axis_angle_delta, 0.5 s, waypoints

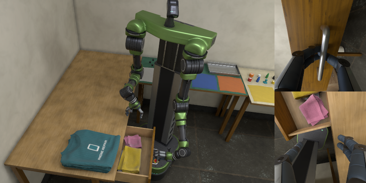R 250 -79 842, 0 0 -100, 33 -94 0, 92, tips 0 -55 146, 12 54 147, -12 54 147. L 355 195 657, 48 -87 -11, -5 9 -99, 0, tips 0 2 141, 12 -1 142, -12 -2 142. Base. Camera 1240 583 2113, -64 -42 -65, -58 81 5

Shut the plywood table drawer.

right position: 0.0 -0.1 0.0; rotation: 0.74 0.67 -0.03 0.1; gripper: 9.2; thumb: 0.0 0.0 0.0; index: 0.0 0.0 0.0; middle: 0.0 0.0 0.0
left position: 8.4 -14.6 0.0; rotation: -0.40 -0.11 0.91 0.4; thumb: 0.0 -1.3 -0.7; index: 0.0 0.8 -0.4; middle: 0.0 0.8 -0.4
base: 0.0 0.0 0.0
